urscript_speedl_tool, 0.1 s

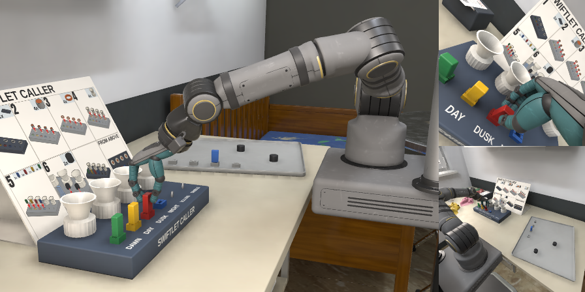R -133 313 854, -1 100 -1, -93 -1 38, 11, tips 12 26 105, 21 49 106, 5 51 105. Base. Camera 395, 0 24 97, 100 -1 0

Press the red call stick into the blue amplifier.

speedl(in_tool([-0.006, 0.000, -0.069, 0.00, 0.00, -0.04]), a=5)
rq_move(197)
set_thumb([0.000, -0.038, 0.000])
set_index([0.002, 0.043, 0.000])
set_middle([0.000, 0.027, -0.001])
set_base([0.000, 0.000, 0.00])
